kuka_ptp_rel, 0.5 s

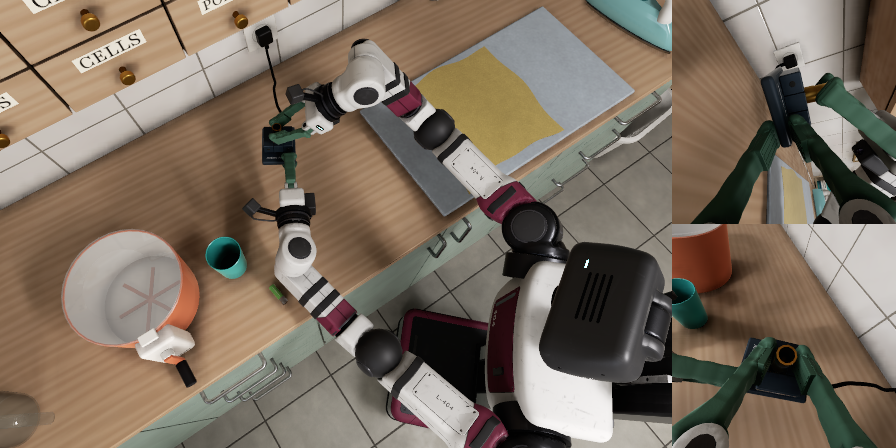R joints 62 57 75 -117 88 -4, 608 -313 191, 77 23 -59, 25 -97 -4, 18. L joints 80 -15 25 -100 41 16, 581 -273 136, 30 -95 -11, -3 -13 99, 11. Torso joints 613. Camera 391 148 960, 8 -35 -93, -98 -20 -1

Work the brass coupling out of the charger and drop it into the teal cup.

R: PTP_REL {A1 3.99, A2 -1.35, A3 -3.97, A4 -2.22, A5 4.66, A6 -1.85}
R: GRIP(0.4)
L: PTP_REL {A1 -0.05, A2 -0.02, A3 0.16, A4 -0.19, A5 0.01, A6 0.17}
L: GRIP(0.0)
